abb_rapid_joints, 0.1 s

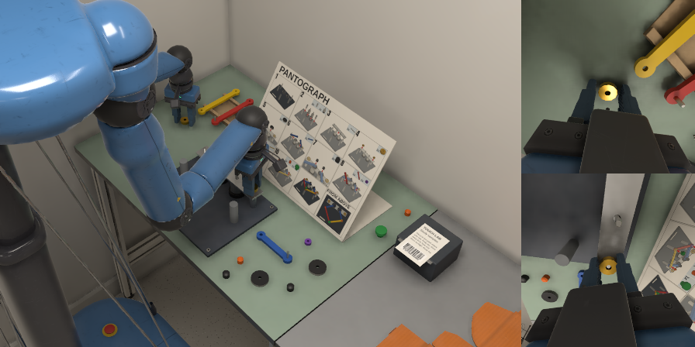R joints -15 6 91 0 -97 -94, 461 -111 866, 0 0 -100, 94 33 0, 26. L joints 8 20 59 0 -79 21, 539 282 796, 0 0 -100, 49 -87 0, 37. Torso joints 780. Base. Camera -341 -1011 2146, 47 51 -72, 74 -67 0
T_ROB_R: MoveAbsJ [-15.4,5.9,91.1,0.0,-96.9,-93.9], vmax, fine, tool0;
T_ROB_R: g_MoveTo 26.4;
T_ROB_L: MoveAbsJ [8.2,20.1,58.9,-0.1,-79.0,21.4], vmax, fine, tool0;
T_ROB_L: g_MoveTo 36.8;
Set_torso [780.3];
Set_base [0.0,0.0,0.0];

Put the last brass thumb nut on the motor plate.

T_ROB_R: g_MoveTo 0.0;
T_ROB_L: g_MoveTo 4.3;
Set_base [-0.1,0.0,0.0];
